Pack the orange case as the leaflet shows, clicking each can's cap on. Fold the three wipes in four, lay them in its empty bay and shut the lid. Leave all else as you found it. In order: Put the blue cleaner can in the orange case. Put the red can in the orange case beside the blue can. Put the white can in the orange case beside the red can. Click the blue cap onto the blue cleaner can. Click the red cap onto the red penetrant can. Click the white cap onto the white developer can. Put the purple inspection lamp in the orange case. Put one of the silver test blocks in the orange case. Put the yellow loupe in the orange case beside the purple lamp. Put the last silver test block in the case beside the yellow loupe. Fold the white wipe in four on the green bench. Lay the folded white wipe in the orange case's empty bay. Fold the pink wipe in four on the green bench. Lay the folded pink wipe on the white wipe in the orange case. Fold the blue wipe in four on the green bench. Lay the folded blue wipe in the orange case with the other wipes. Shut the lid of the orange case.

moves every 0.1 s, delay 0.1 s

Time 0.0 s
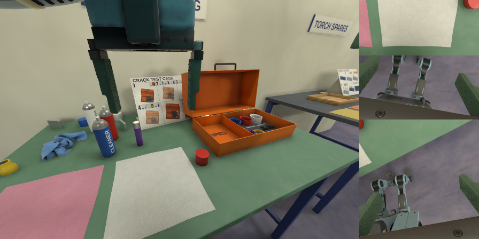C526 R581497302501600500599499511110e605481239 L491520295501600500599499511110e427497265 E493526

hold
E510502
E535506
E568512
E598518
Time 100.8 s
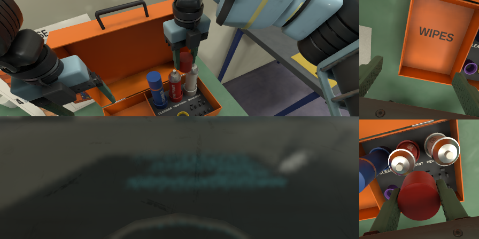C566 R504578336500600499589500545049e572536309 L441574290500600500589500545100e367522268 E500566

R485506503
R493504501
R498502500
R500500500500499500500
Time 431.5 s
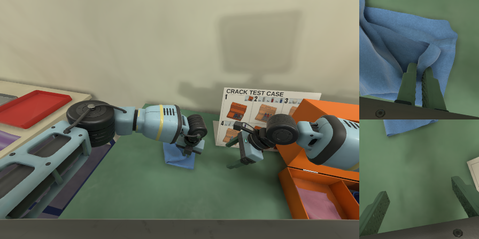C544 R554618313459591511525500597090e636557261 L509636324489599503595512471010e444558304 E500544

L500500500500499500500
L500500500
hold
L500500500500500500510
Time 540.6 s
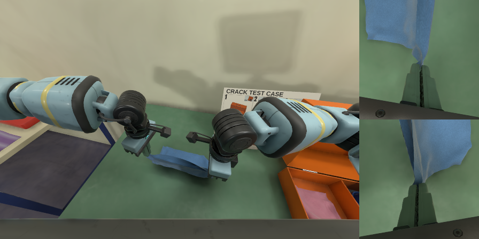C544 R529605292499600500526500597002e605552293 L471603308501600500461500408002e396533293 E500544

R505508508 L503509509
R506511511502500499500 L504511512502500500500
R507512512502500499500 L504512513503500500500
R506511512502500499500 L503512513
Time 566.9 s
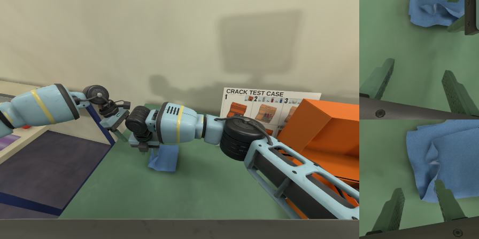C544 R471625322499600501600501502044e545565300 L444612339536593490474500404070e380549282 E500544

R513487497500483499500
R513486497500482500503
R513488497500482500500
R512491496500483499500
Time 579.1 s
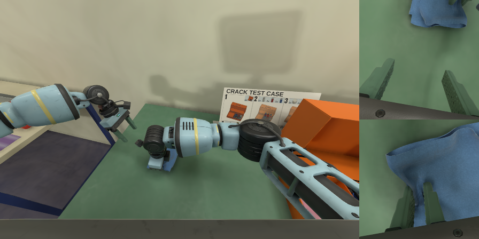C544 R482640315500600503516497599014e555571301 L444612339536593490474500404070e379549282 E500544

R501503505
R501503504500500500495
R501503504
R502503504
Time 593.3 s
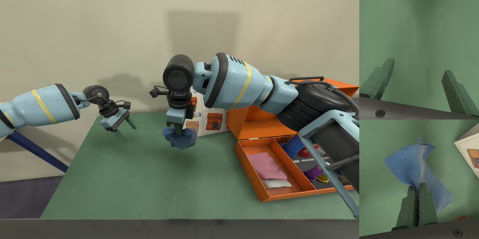C544 R502588322500600499525501597004e574544303 L444612339536593490474500404070e379549282 E500544

hold
hold
B500500500
hold
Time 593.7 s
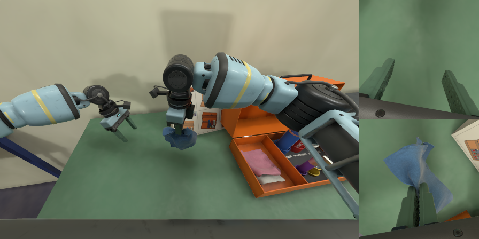C544 R502588322500600499525501597004e575544304 L444612339536593490474500404070e380549282 E500544

hold
hold
hold
hold
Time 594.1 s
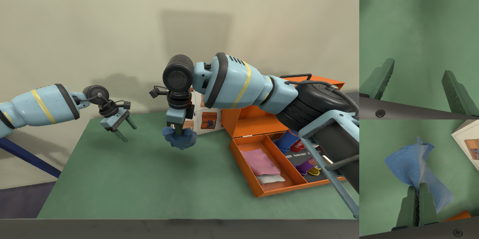C544 R502588322500600499525501597004e574544304 L444612339536593490474500404070e379549282 E500544

hold
hold
R508500499500499500500
R518500497500498500500
R529500495500497500500
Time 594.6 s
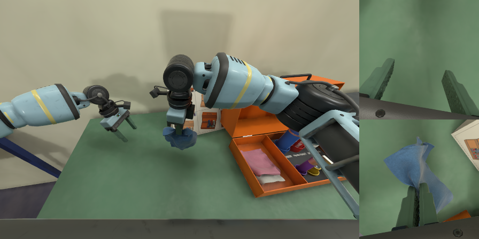C544 R504588321501600499525501597004e576545303 L444612339536593490474500404070e380549282 E500544

R536500494500495500500
R539500494500495500500
R539500494500495500500
R539500494500495500500
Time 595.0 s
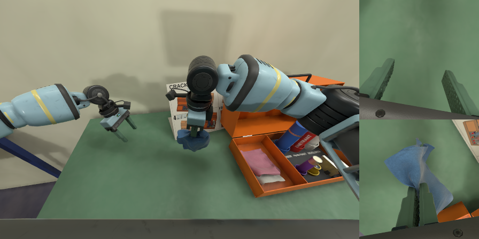C544 R518588319500600499519501598004e589546300 L444612339536593490474500404070e379549282 E500544

R540500494500495500500e537499483
R540500493500495499500
R539500493500495499500
R539500494500495500500
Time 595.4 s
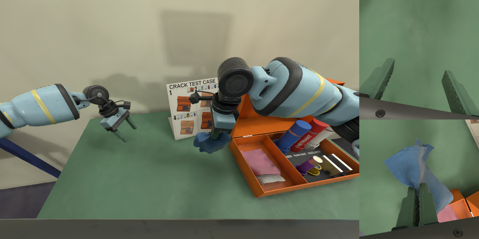C544 R537588315500600500510500599004e609547290 L444612339536593490474500404070e379549282 E500544

R539500494500495500500
R539500494500495499500
R539500495500495499500
R538501500500495500500
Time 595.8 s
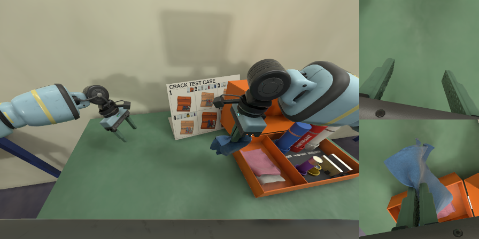C544 R554588312500600500502500600004e623548279 L444612339536593490474500404070e379549282 E500544

R538501504500496500500e523498474
R538502509500496499500
R537502512500496499500
R537503513500495499500
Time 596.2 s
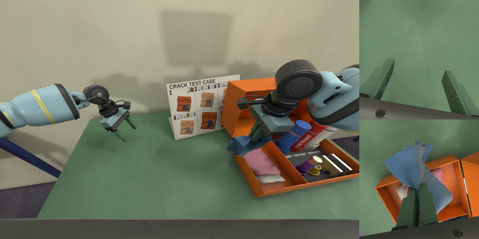C544 R570588314500600500496500600004e631548269 L444612339536593490474500404070e379549282 E500544

R537503514500495500500
R536503514500496500500
R534505514501496499500
R527511515501497499500
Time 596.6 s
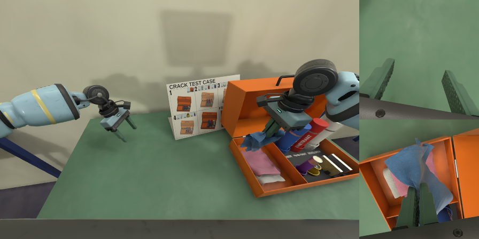C544 R584589319499600499490501599004e635549264 L444612339536593490474500404070e379549282 E500544

R519518516500498500500
R510525518
R503530517500499500500e495507508
R499527514
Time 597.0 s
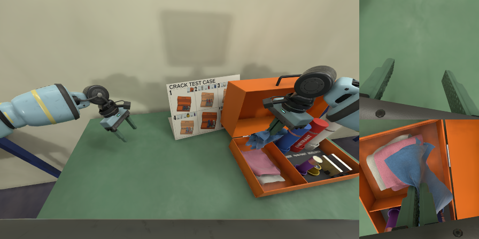C544 R594599326500600500486500599004e634552264 L444612339536593490474500404070e379549282 E500544

R499519511
R499510506
hold
hold
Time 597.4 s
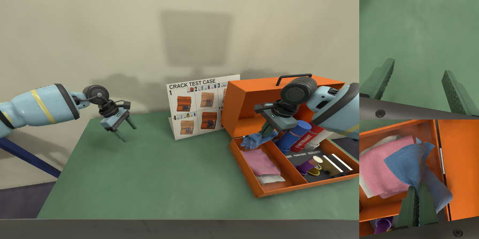C544 R594606330500600500485500599004e633553265 L444612338536593490474500404070e379549282 E500544

hold
hold
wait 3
R500503501
R500507501
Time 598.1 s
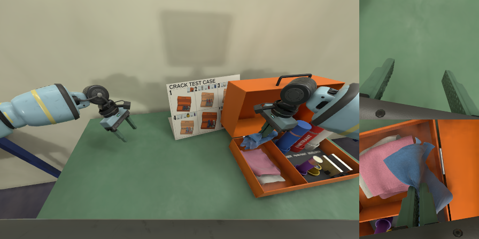C544 R594606330500600500486500599004e633554265 L444612339536593490474500404070e379549282 E500544

R500511502
R501513503
R501514501
R500515499
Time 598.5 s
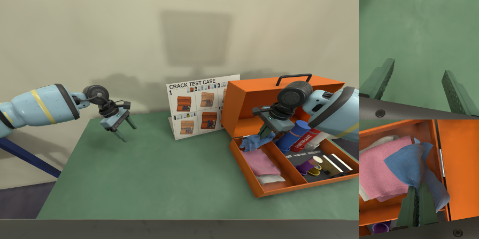C544 R594610331500600500486500599004e633555266 L444612339536593490474500404070e379549282 E500544

R500514496
R501513494
R502512491
R502511490
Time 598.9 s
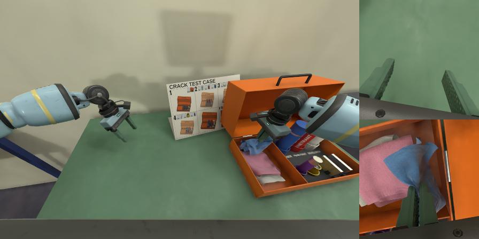C544 R594616329500600500485500599004e633557265 L444612339536593490474500404070e379549282 E500544

R501509489
R501509488500501501500
R502509488
R502509488
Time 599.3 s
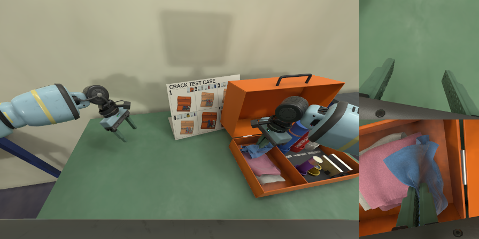C544 R595621323500600500486500599004e636558260 L444612339536593490474500404070e379549282 E500544

R502510488
R502510488
R502509488
R502509488
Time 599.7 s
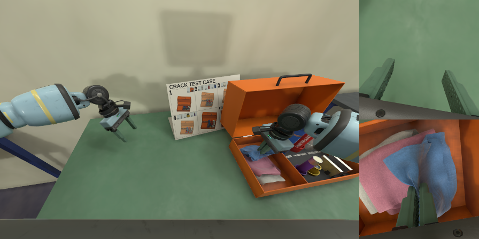C544 R596625318500600500486500599004e638559256 L444612339536593490474500404070e379549282 E500544

R502509488
R502509488
R501509488
R501509489
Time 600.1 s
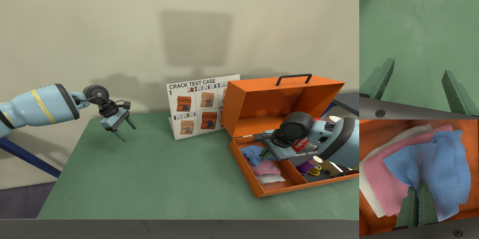C544 R597629313500600500486500599004e640559252 L444612339536593490474500404070e379549282 E500544

R502508491
R501505493
R500502496
R500501499
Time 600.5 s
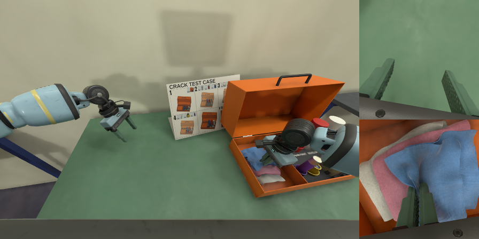C544 R597632309500600500486500599004e640559250 L444612339536593490474500404070e379549282 E500544

hold
hold
R500500498500500500505
R501500495500500500522
R502501493
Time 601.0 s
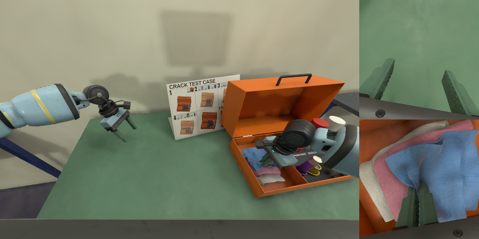C544 R597632309500600500486500599015e641559249 L444612338536593490474500404070e379549282 E500544

R502501491500499500521
R501502490
R501501490500500500506
R502501490500500500500
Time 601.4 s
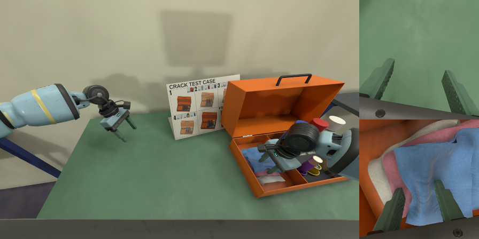C544 R598632305500600500486500599046e642558246 L444612339536593490474500404070e379549282 E500544

R502500490
R502500490
R501500491
R501501493
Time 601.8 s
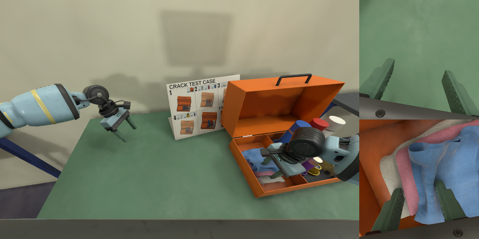C544 R598632301500600500485500599046e643557242 L444612339536593490474500404070e379549282 E500544

R501501495
R501500497
hold
hold
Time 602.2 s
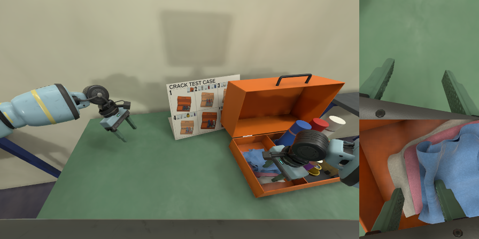C544 R599632299500600500486500599046e643557241 L444612339536593490474500404070e379549282 E500544

hold
R500494500
R500487501500500500503
R500479501
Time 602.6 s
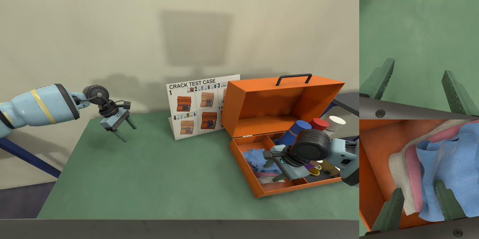C544 R599630299500600500485500599049e644556241 L444612339536593490474500404070e379549282 E500544

R500473502500500500508
R501472505
R502473508500500499513
R503474512e499493507
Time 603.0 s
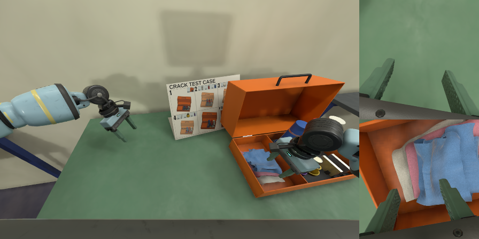C544 R599618301500600500486500599070e644554241 L444612339536593490474500404070e379549282 E500544

R504475515500500500513
R505476516
R504477515500500500507
R503481513
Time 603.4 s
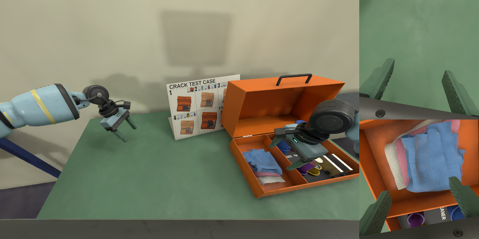C544 R601607307500600500486500599090e643551244 L444612338536593490474500404070e379549282 E500544

R502486509
R501493504
R501498501
hold
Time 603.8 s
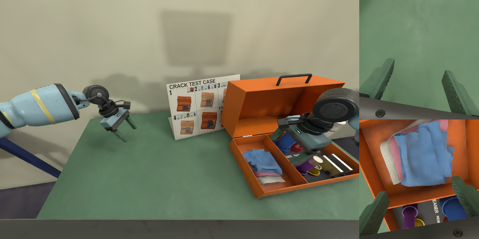C544 R601604310500600500486499599090e643551246 L444612338536593490474500404070e379549282 E500544

R500500500
R500500500500501500500
R499500500500504500500
R498501500500508500500
R497501501500513500500
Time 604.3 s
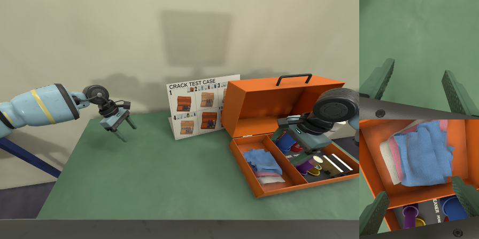C544 R601604310500600501490499599090e642551246 L444612338536593490474500404070e379549282 E500544

R497501501500516500503
R497501501499518500500
R497501500499518500500
R497501501500518501500
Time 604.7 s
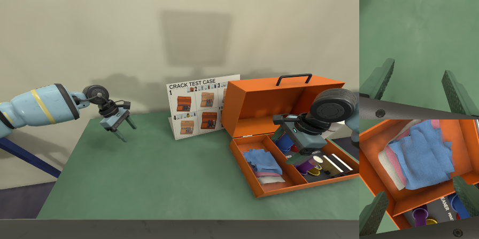C544 R600604310500600500514500599093e642552248 L444612338536593490474500404070e379549282 E500544

R497501501500518501500
R497501500500518500500
R497501500500518500500
R497501501500518500500
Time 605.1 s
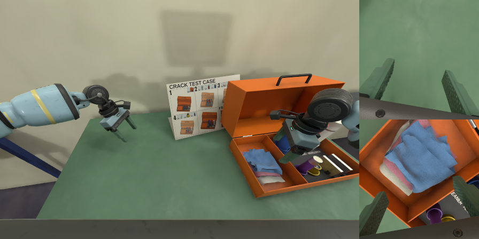C544 R599604310500600500537500593093e642552248 L444612338536593490474500404070e379549282 E500544

R497501501500518500503
R497501500500518501500
R497501500500518501500
R497501501500518500500e499497503
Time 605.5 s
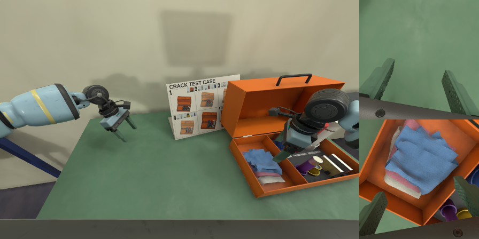C544 R597605311500600500564500577096e641553249 L444612338536593490474500404070e379549282 E500544

R496501501500517500500
R496501501500517500500
R497502500500518500500
R497501500500518501503
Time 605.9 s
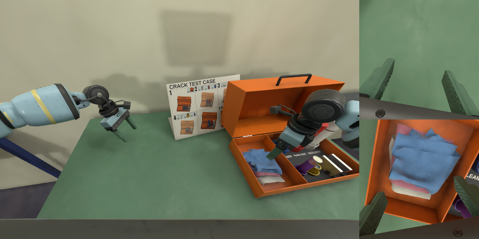C544 R596606311501600500582499557096e641552251 L444612339536593490474500404070e379549282 E500544

R497501500500518501500
R497501501500518500500
R497501501500518500500
R496501501500518501500
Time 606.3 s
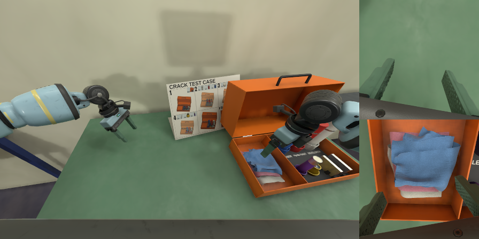C544 R594606311501600500594499533099e640553252 L444612339536593490474500404070e379549282 E500544

R496501500500518501500
R496502500499518500500
R496503501499517500503
R496503502500517501500
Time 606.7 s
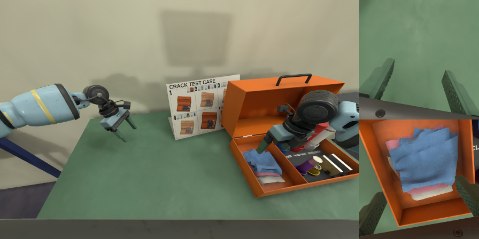C544 R593607312500600500600500509099e640553253 L444612339536593490474500404070e379549282 E500544

R496503502501518501500
R496503502500518500500
R495504501500518500500e498500504
R495504501500518500500e498498504
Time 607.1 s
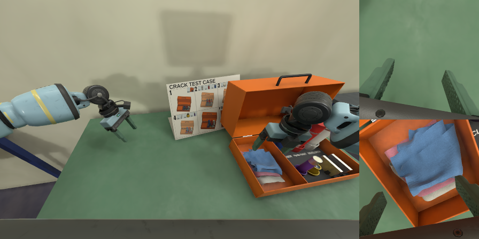C544 R591608313500600500598500479099e639554255 L444612339536593490474500404070e379549282 E500544

R495503502500518500500
R496503502500518501500
R496504501500518501500
R496504501500518500500
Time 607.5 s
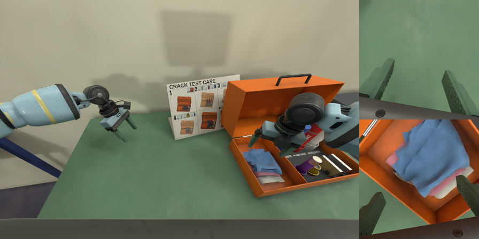C544 R589610313500600500588500453102e638555256 L444612339536593490474500404070e380549282 E500544

R495503502500518500500
R495503502500518501500
R495504501500517501503
R496504501500517500500
